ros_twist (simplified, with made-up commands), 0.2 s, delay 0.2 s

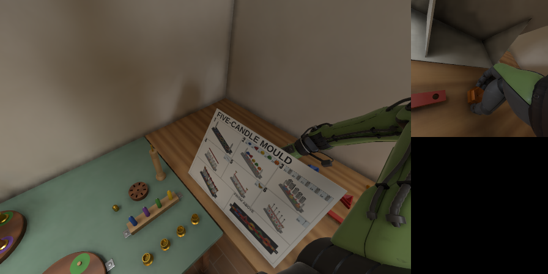R 406 -459 797, 9 -4 -99, 40 91 0, 41, tips 15 17 124, 23 73 125, 6 74 125, -10 40 59. Base. Camera 127 -31 1384, 67 -27 -69, -37 -93 0

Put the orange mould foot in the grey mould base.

twist: {linear: {x: 0.006, y: -0.001, z: 0.095}, angular: {x: 0.00, y: 0.00, z: 0.00}}
gripper: {position: 0.026}
thumb: {thumb_x: -0.001, thumb_y: 0.005, thumb_z: 0.001}
index: {index_x: 0.000, index_y: 0.000, index_z: 0.000}
middle: {middle_x: 0.000, middle_y: 0.000, middle_z: 0.000}
ring: {ring_x: 0.000, ring_y: 0.000, ring_z: 0.000}
cmd_vel: {linear: {x: 0.000, y: 0.000}, angular: {z: 0.00}}
